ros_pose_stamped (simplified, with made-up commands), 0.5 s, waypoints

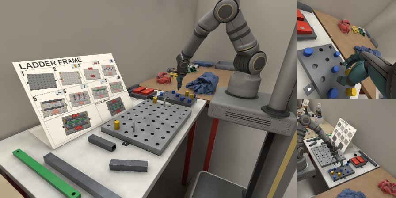R 413 -92 76, 0 0 -100, 25 -97 0, 35, tips 13 15 104, 20 63 105, 6 63 105. Base. Camera 89 883 388, 46 -81 -37, -86 -50 3
pose: {position: {x: 0.4131, y: -0.0924, z: 0.0758}, orientation: {x: 0.992, y: 0.124, z: 0.000, w: 0.002}}
gripper: {position: 0.0353}
thumb: {thumb_x: 0.0129, thumb_y: 0.0151, thumb_z: 0.1043}
index: {index_x: 0.0201, index_y: 0.0627, index_z: 0.1050}
middle: {middle_x: 0.0058, middle_y: 0.0633, middle_z: 0.1053}
base: {forward: 0.0000, left: 0.0000, turn_left: 0.000}

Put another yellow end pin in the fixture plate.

pose: {position: {x: 0.3754, y: -0.1638, z: 0.0588}, orientation: {x: 1.000, y: 0.001, z: 0.002, w: 0.000}}
gripper: {position: 0.0355}
thumb: {thumb_x: 0.0130, thumb_y: 0.0150, thumb_z: 0.1043}
index: {index_x: 0.0201, index_y: 0.0626, index_z: 0.1049}
middle: {middle_x: 0.0058, middle_y: 0.0637, middle_z: 0.1050}
base: {forward: 0.0001, left: -0.0001, turn_left: 0.000}
